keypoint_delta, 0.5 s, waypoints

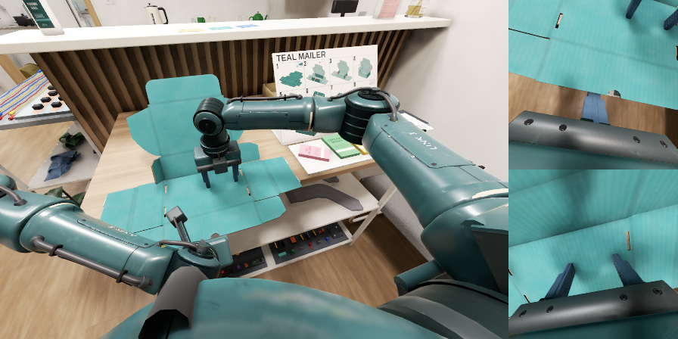R -95 401 372, -2 100 6, 95 0 30, 70. L -117 432 190, -18 81 56, 95 0 30, 0. Base. Head -18 44. Camera 1237, 0 69 72, 100 0 0

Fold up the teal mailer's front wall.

R500511500500500500500500500 L484449528517497505509501502 B500500500
